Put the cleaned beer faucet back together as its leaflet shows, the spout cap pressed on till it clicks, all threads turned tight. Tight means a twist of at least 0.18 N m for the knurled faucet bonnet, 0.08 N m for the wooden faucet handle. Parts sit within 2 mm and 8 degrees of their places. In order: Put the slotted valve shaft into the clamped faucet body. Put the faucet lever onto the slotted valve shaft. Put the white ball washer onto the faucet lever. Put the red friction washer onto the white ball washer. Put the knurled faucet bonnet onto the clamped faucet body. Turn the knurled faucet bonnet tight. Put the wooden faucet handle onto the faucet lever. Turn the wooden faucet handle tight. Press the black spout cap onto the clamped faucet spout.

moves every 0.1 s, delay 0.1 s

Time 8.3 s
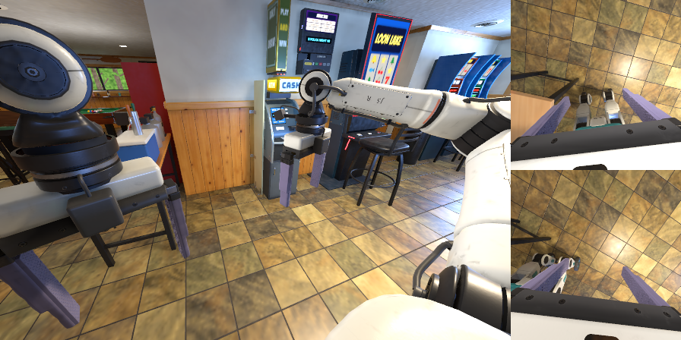C527 R532569349500600500575500566128e597518317 L457567288500600500575500566128e409509229 E459526

B500500535
B500500538
B500500542
B500500546
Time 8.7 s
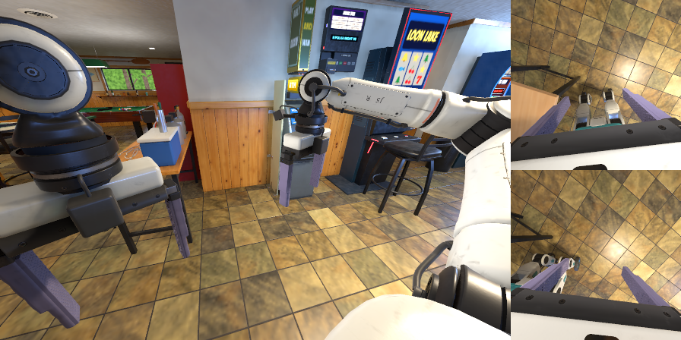C527 R532569349500600500575500566128e596518318 L457567288500600500575500566128e409509229 E459526

L499500499 B500500549
B500500553
B500500557
R499500500 B500500560
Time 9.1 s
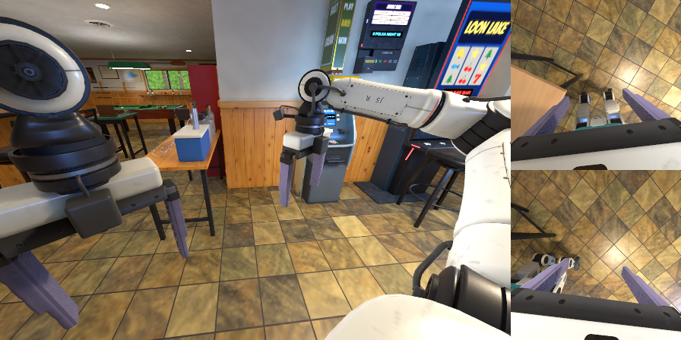C527 R532569349500600500575500566128e595518318 L457567288500600500575500566128e409509228 E459526

B500500562
B500500565
B500500568
B500500570
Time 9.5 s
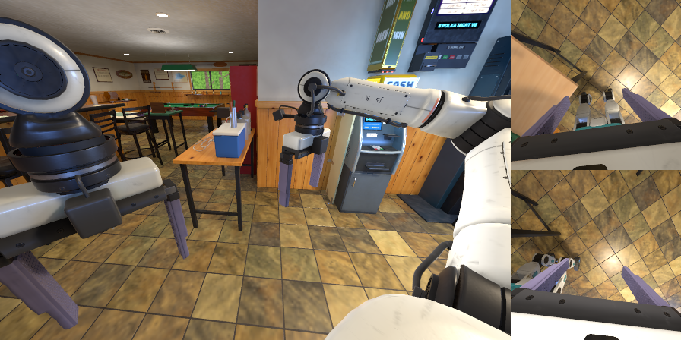C527 R532569349500600500575500566128e595517319 L457567288500600500575500566128e409509227 E459526

B500500573
B500500575
B500500577
B500500578
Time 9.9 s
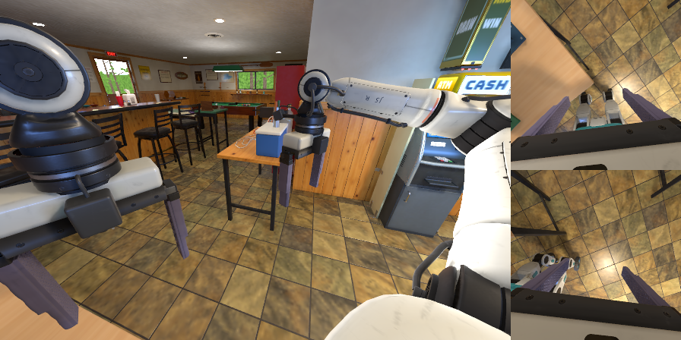C527 R532569349500600500575500566128e595517319 L457567288500600500575500566128e409509227 E459526

B500500580
B500500581
B500500583
B500500584
